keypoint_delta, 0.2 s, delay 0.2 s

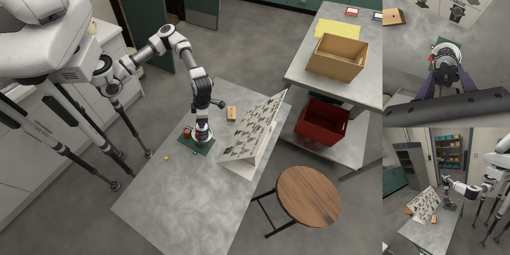R 15 698 490, 0 100 0, 2 0 -100, 50. Base. Camera 928, -4 84 54, 100 5 0

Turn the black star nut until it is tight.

R500500500550500468453500531 B500500500
